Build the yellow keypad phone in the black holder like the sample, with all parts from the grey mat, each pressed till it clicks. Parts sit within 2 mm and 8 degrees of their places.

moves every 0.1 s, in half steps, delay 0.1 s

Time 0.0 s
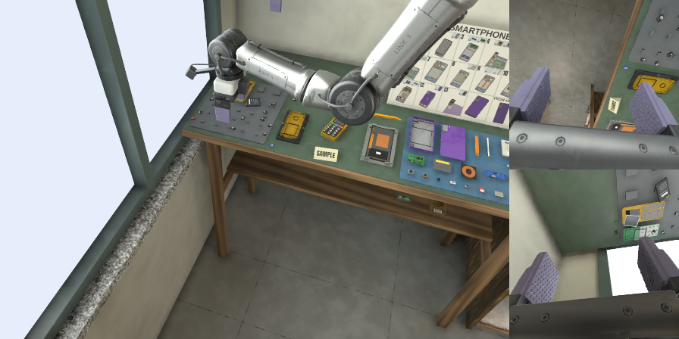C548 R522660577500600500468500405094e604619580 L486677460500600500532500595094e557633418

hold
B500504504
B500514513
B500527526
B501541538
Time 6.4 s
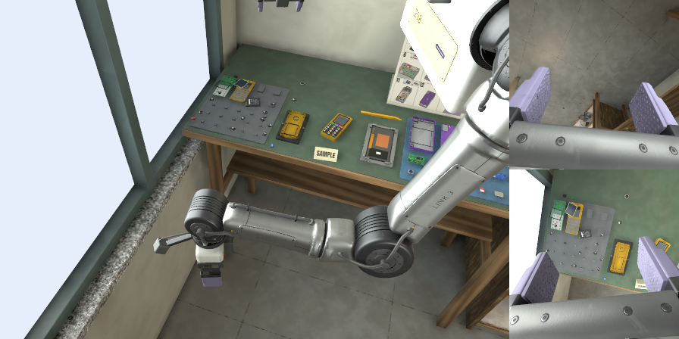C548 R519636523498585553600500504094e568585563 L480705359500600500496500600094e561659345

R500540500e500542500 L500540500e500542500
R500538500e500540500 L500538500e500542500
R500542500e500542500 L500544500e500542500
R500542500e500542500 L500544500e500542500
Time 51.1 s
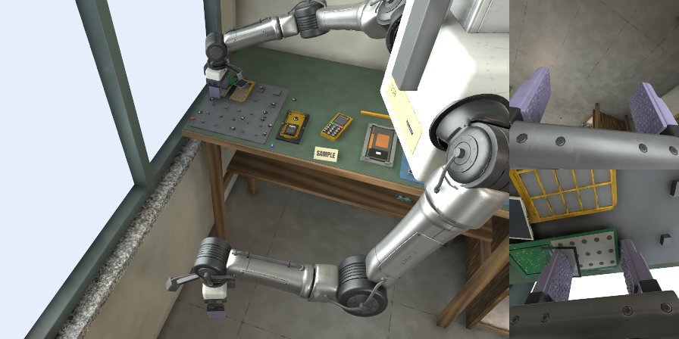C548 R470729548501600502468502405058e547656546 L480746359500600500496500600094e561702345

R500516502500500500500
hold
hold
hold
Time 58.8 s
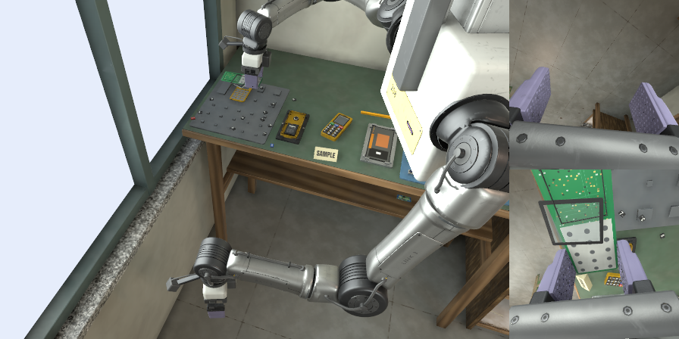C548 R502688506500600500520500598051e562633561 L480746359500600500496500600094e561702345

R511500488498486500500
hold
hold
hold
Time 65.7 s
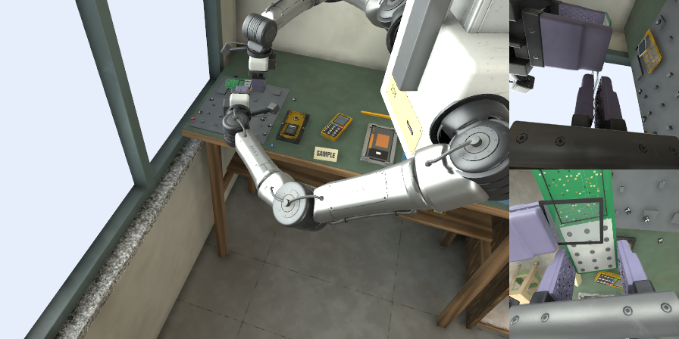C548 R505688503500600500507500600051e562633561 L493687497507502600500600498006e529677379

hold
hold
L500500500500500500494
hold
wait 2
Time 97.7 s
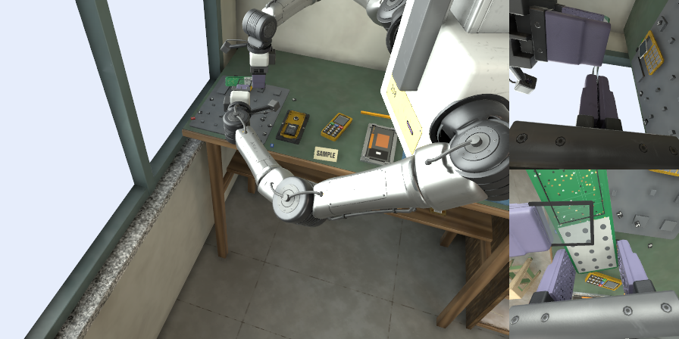C548 R505688508500600498499502600051e566630562 L493687499507502600500600498000e529677381

hold
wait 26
R498502516504510499500
hold
hold
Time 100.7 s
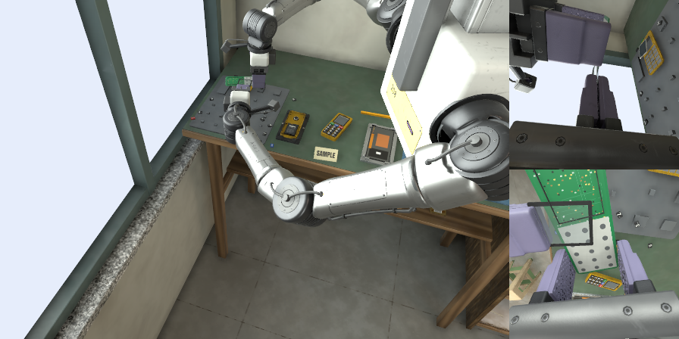C548 R505688508500600498500502600052e566630563 L493687499507502600500600498000e529677381

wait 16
R498500510
R497502505
R498502501
R498502500
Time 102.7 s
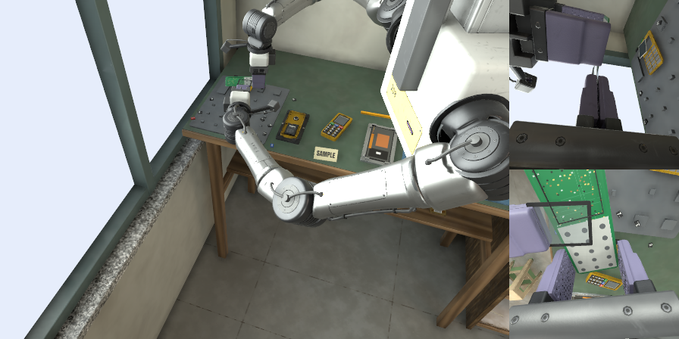C548 R505688508500600498501502600052e565630562 L493687499507502600500600498000e529677381

R498502500
R498502500504504501494
hold
hold
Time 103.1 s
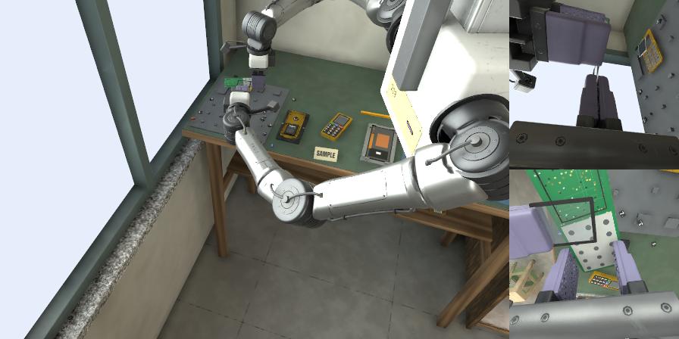C548 R505688506500600499503501600043e564632562 L493687498506502600500600498000e529677380

R501502506502502499505
hold
hold
R499502506
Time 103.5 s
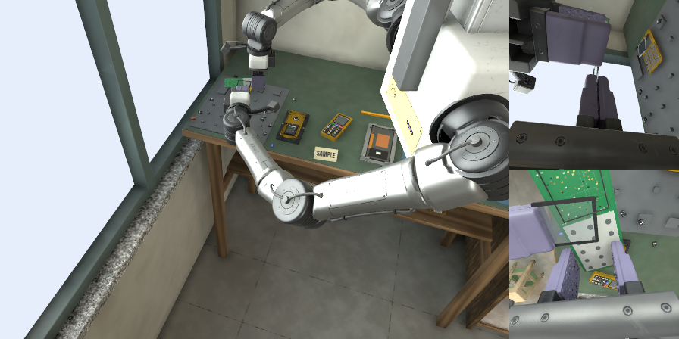C548 R505688506500600499503501600039e564632562 L493688498506503600500600497000e529677380

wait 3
L499498494502502500514
L499498494502502500508
hold
hold
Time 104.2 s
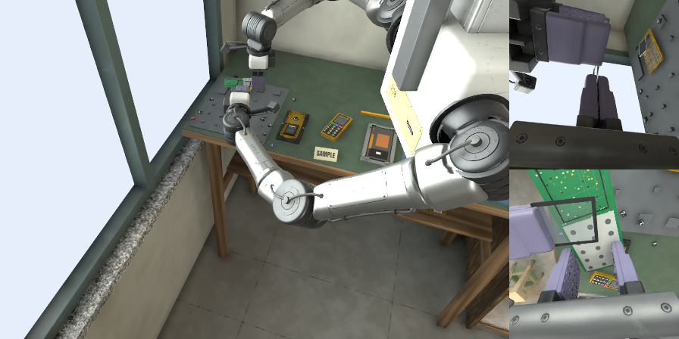C548 R505688506500600499503501600039e564632562 L493687498506502600499600498000e529677380

hold
hold
hold
hold
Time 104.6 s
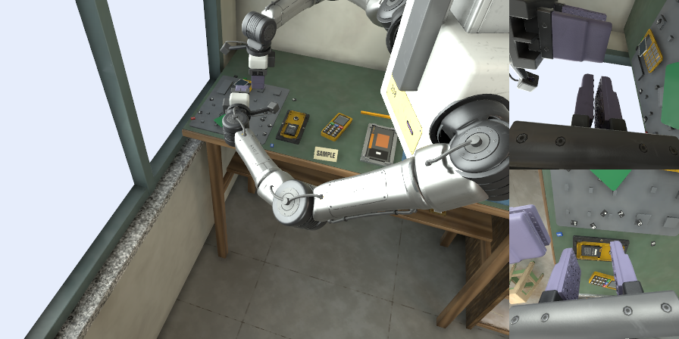C548 R505689507500600500504500600038e564632562 L493687497507502600499600498006e529677380

hold
hold
L501500502
hold
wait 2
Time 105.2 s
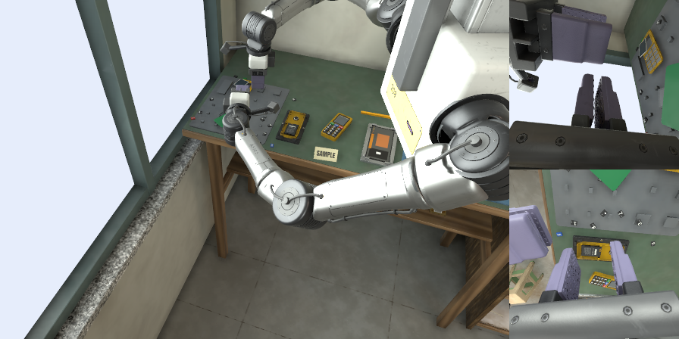C548 R505689507500600500504500600038e564632562 L493687498507502600499600498006e529677380

L500502502500498500500
L499502504500496498500
L498502508500492498500
L498502510500488500500
L500502510500490500500
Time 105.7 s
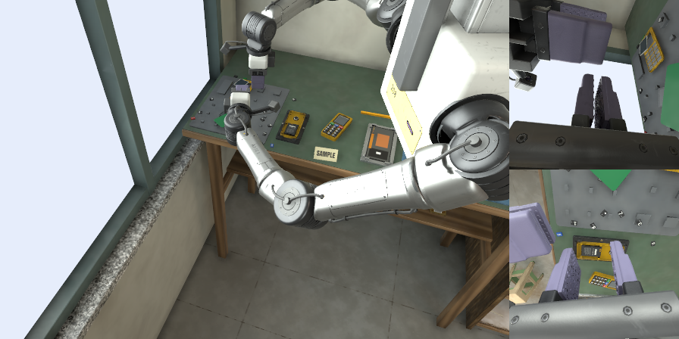C548 R505689507500600500504500600038e564632562 L493688499503502600500600498006e529678380

L500502508500494500500
hold
hold
hold
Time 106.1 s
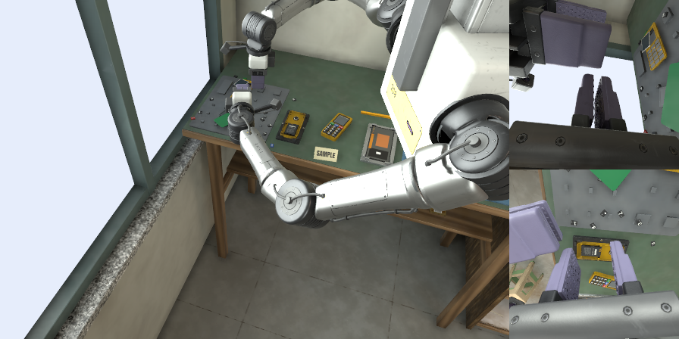C548 R505689507500600500504500600038e564632562 L493688500499502600500600498006e530678381

R497500503500512502540 L499500496500500500510
R491500510501524506540 L500500490
R485498521502546511540 L500500482
R479498528503566513540 L502500474
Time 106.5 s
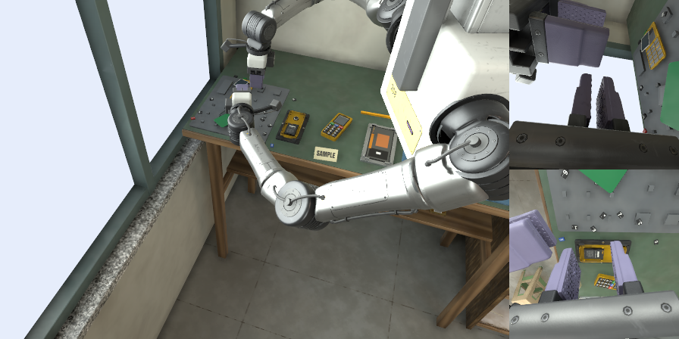C548 R504689508497600501516500599043e565631562 L493688499499502600500600498015e530678380

R473500535507580516540 L500500465
R473500539509588516538 L502500457
R472500541511592515500 L501500453
R474500541514592511500e483508494 L501500453
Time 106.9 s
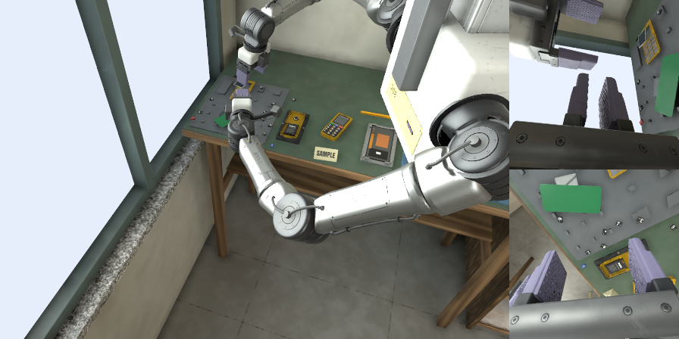C548 R498689516489599510568500573079e566631562 L493688491499502600500600498016e529680372

R474498541516592510500 L501498453
R476498542517592508500 L501498453
R478500540518590504500 L502498455
R479502538518586500500 L502500457
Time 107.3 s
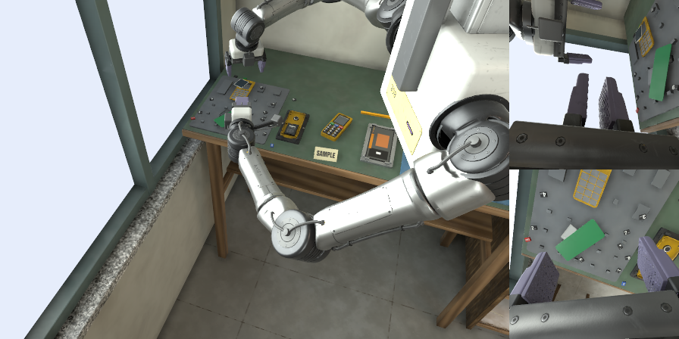C548 R494688525496596526599500515094e562633561 L493688481499502600500600498016e528681362

R483510531516572500500 L501500461
R488520524513556499500 L501500467
R497524514509534498500 L501500478
R499520506504514499500 L501500488
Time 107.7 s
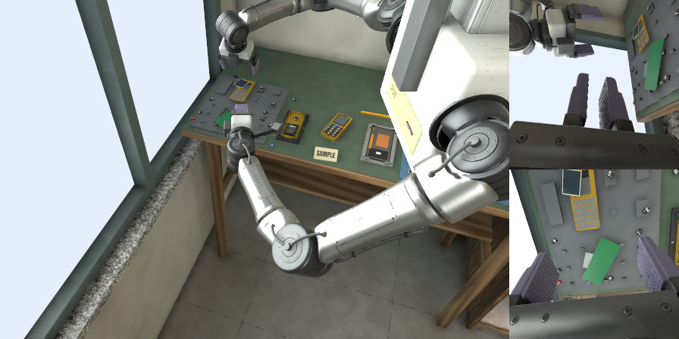C548 R490691531512593535595500467094e555639557 L493688473499502600500600498016e528681354

R500512502
R500504500500500500500
R500500500
hold
R498502500498500500467
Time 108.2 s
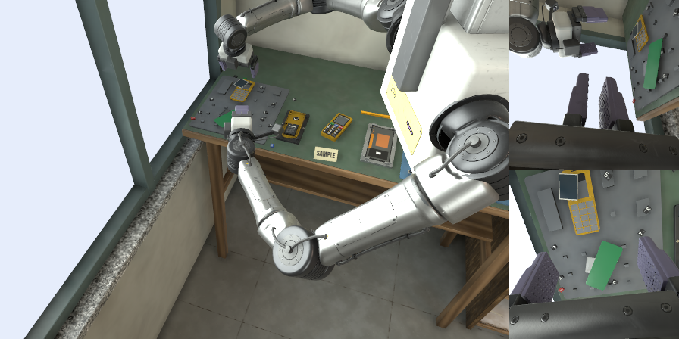C548 R490693531513593535593500464094e554641556 L493688472499502600500600498016e528681352

R499512496496506501500
R503526488491514504500
R505548479482526508500
R505568470474538513500
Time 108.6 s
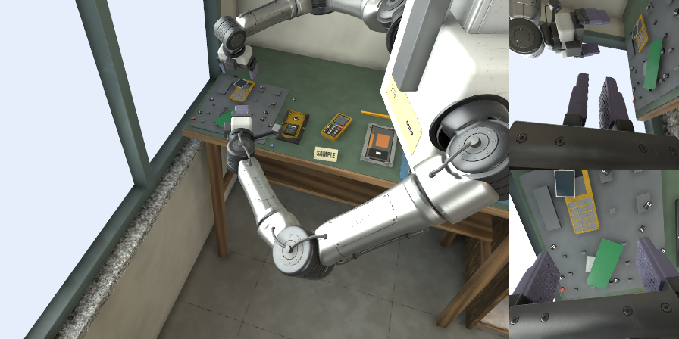C548 R490696530514594532592500460086e554642556 L493688473499502600500600498016e528681352

R504580464471546518500
R504582464473548520500
R503580468477542519500
R500574475481534518500
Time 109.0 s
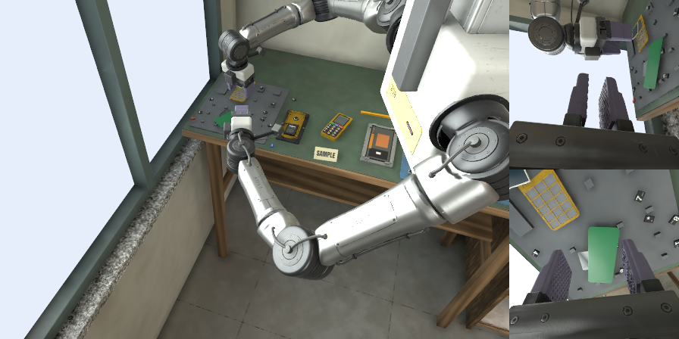C548 R491711523509599510575500434061e558647555 L493688472499502600500600498016e528681352

R500556484489520512500
R499536494494510507500
R500518498
hold
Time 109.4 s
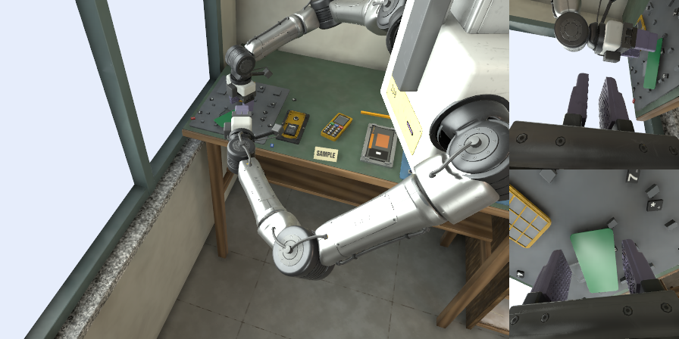C548 R491724519500600500563500422061e560652554 L493688472499502600500600498016e528681352

R500500500
hold
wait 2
R498508500
R496518499
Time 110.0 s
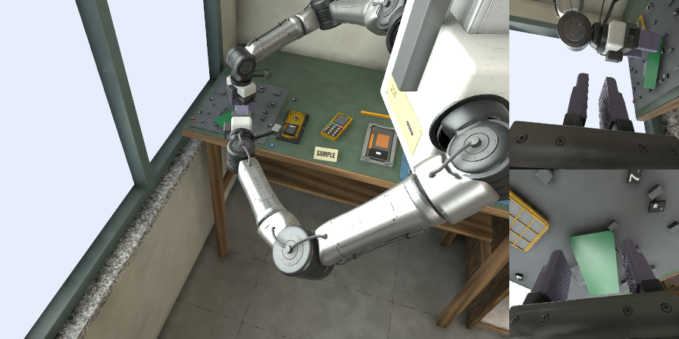C548 R491724519500600500563500422061e560652554 L493688473499502600500600498016e528681352

R498522500
R500520500
R500514500
R500508500
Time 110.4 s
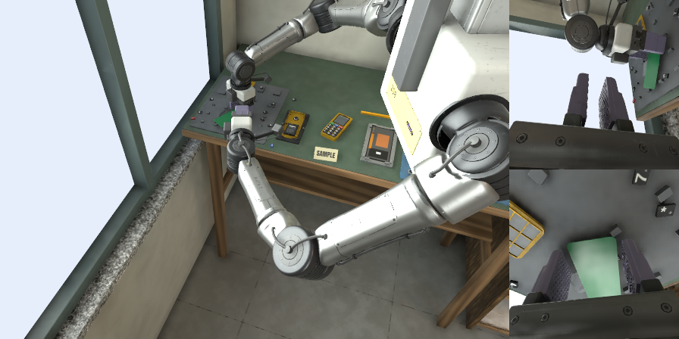C548 R491729519500600500563500422061e560654553 L493688472499502600500600498016e528681352

hold
hold
R500500500500500500480
hold
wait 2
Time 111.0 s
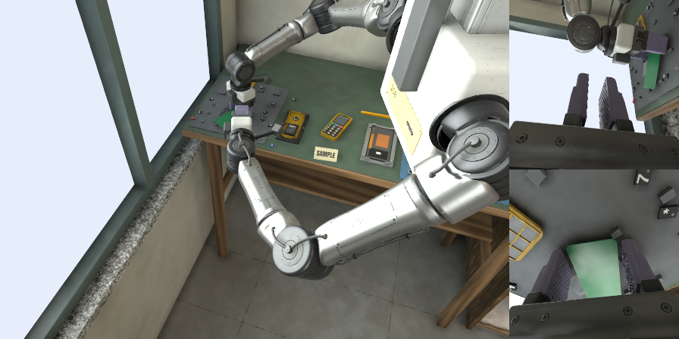C548 R491729519500600500563500422061e560655553 L493688472499502600500600498016e528681352

hold
hold
hold
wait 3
R500482500
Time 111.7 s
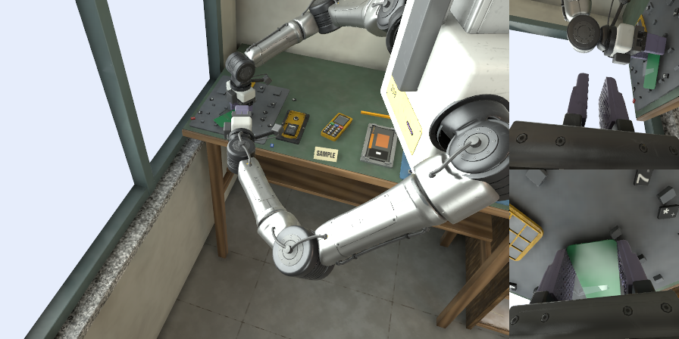C548 R491729519500600500563500422051e560655553 L493688472499502600500600498016e528681352

R500460500500498500500
R500428502502492499500 L501498504500500502500
R499406498502482499500e499450520 L501498506501500504500
R497398493503466497500 L500498508501502504500
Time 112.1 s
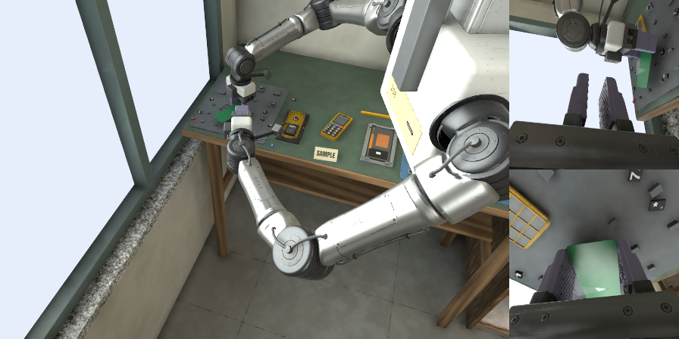C548 R491721519500600501565500424051e560651555 L493688473499502600500600498016e528681352

R498404491503450495500 L502500511501502504500
R498416489505438495500 L501498513501502506500
R498422489507434496500 L503498513501502506500
R496432489507434496500 L503498515500502508500
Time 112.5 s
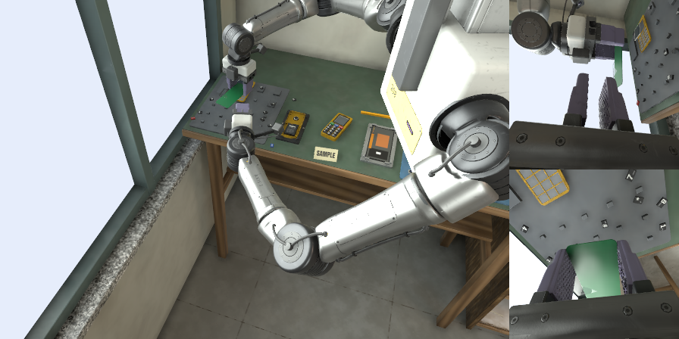C548 R490701517502600504586500449051e559642557 L494687475500501600496600499016e529682355

R494442488507434497500 L503498515500502508500
R494452488506434499500 L503498515500502508500
R496460489508434500500 L503498515500502508500
R495468487508432500500 L502498517500502508500
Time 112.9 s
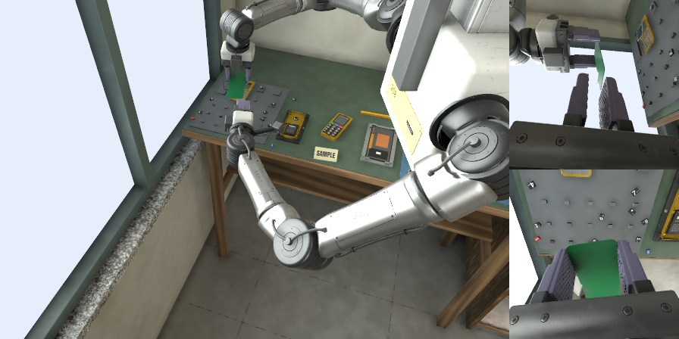C548 R489688515500600510600500495051e556639557 L494687478501501600490600500016e529682358

R495476487508432502500 L503496515500502508500
R494486488507434504500 L503496515500502508500
R494494488507434504500 L503498515500502508500
R493498486505434503500 L502498517500504508500
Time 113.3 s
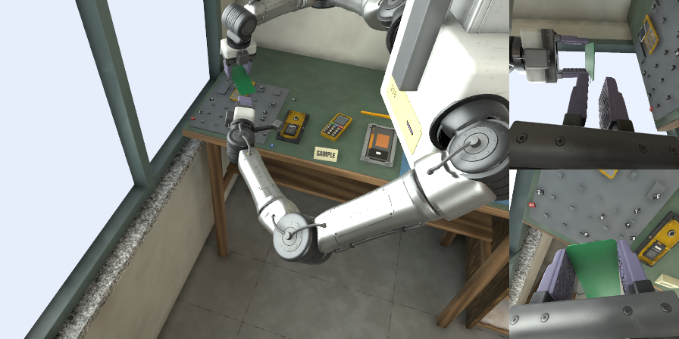C548 R488683513493599514591500542051e555637557 L495686481503501600484599500016e529681361

R493498486505434505500 L503498515500504508500
R493500486504434507500 L503496515500502508500
R495500487504432507500 L503498515501502506500
R495500487504434507500 L501498513501502506500
